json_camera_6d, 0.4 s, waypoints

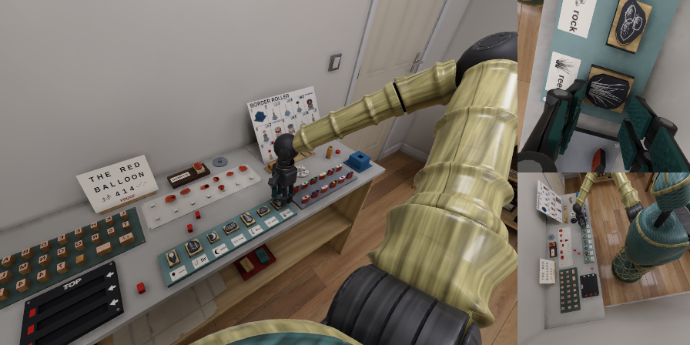R 91 93 874, 0 77 64, -56 -54 64, 47. Base. Head -40 40. Camera 683, 0 -76 -65
{"arm": {"position": [0.091, 0.093, 0.874], "rotation": [-0.831, 0.356, -0.427, -0.556, -0.536, 0.635], "gripper": 0.047}, "base": [0.000, 0.000, 0.000], "head": [-0.696, 0.701]}

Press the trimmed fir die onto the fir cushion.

{"arm": {"position": [0.004, 0.013, 0.953], "rotation": [-0.657, 0.486, -0.576, -0.754, -0.428, 0.499], "gripper": 0.062}, "base": [0.000, 0.000, 0.000], "head": [-0.696, 0.701]}
